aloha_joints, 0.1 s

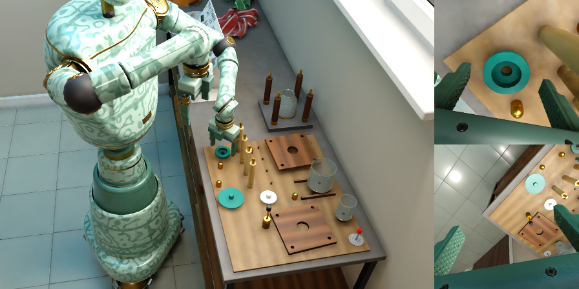R joints 133 37 -102 97 -101 122 -164, 430 -181 489, 1 0 -100, 0 100 0, 110. L joints 58 31 -85 100 87 -98 -1, 397 122 50, 0 0 -100, 98 -19 0, 84. Torso joints 400. Base. Camera 860 -1058 1314, -27 66 -70, 91 41 3
[1.013, 0.545, -1.484, 1.747, 1.515, -1.715, -0.015, 0.77, 2.315, 0.650, -1.778, 1.686, -1.767, 2.131, -2.857, 1.00, 0.400, 0.000, 0.000, 0.000]

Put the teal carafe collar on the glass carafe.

[0.977, 0.533, -1.487, 1.705, 1.459, -1.669, -0.052, 0.77, 2.314, 0.650, -1.778, 1.686, -1.767, 2.130, -2.857, 1.00, 0.400, 0.000, 0.000, 0.000]
